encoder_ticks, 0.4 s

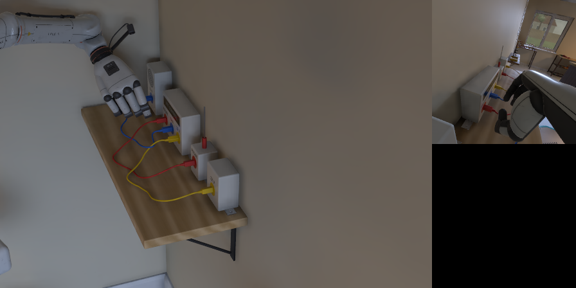R joints -14 20 89 -84 106 109, 652 -69 67, 31 -30 -90, -37 -91 18, 11, tips 24 43 154, 25 90 156, 9 61 105, -14 57 93, -30 55 85. Torso joints 308. Base. Camera -364 -1525 1050, 56 64 -52, 76 -65 1
1888,2275,3061,1089,3255,3284,11,24,43,154,25,90,156,9,61,105,-14,57,93,-30,55,85,308,0,0,2048

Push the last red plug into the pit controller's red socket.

1875,2143,3177,1137,3182,3265,26,24,33,155,24,100,156,9,62,106,-14,57,93,-30,55,85,308,0,0,2048
